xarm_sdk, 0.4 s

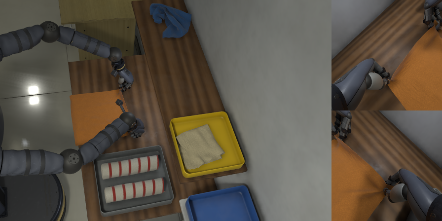R 656 7 886, -33 9 -94, 91 29 -29, 0, tips 14 47 121, 21 56 125, 4 56 125, -13 51 121, -27 52 109. L 662 255 887, -33 -8 -94, -91 30 29, 0, tips 11 -45 124, 22 -50 126, 5 -53 128, -12 -47 121, -27 -49 110. Base. Camera 442 -819 2424, 23 50 -84, 96 -24 12
right.set_servo_cartesian([656.2, 6.8, 886.1, -162.6, -10.0, 104.7])
right.set_gripper_position(0)
right.move_thumb(14.3, 47.4, 120.7)
right.move_index(21.2, 55.7, 125.4)
right.move_middle(4.2, 55.5, 125.1)
right.move_ring(-12.9, 50.6, 121.4)
right.move_little(-27.4, 52.2, 109.4)
left.set_servo_cartesian([661.9, 255.4, 887.0, 162.7, -9.8, -105.4])
left.set_gripper_position(0)
left.move_thumb(11.1, -45.2, 123.9)
left.move_index(21.6, -50.2, 125.6)
left.move_middle(4.6, -53.0, 127.7)
left.move_ring(-12.1, -46.6, 121.1)
left.move_little(-27.2, -49.2, 109.5)
base.move(0.0, 0.0, 0.0)

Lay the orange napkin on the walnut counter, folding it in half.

right.set_servo_cartesian([634.5, 5.9, 917.2, -171.3, -9.2, 104.5])
right.move_thumb(18.2, 64.8, 111.9)
right.move_index(20.0, 41.2, 118.8)
right.move_middle(4.8, 48.0, 121.7)
right.move_little(-27.5, 52.1, 109.4)
left.set_servo_cartesian([639.5, 255.9, 917.8, 171.7, -8.9, -105.4])
left.move_thumb(18.6, -72.6, 110.5)
left.move_index(18.9, -33.4, 118.1)
left.move_middle(4.5, -41.4, 121.4)
left.move_ring(-12.1, -46.5, 121.1)
left.move_little(-27.2, -49.1, 109.5)
base.move(0.1, 0.0, 0.0)
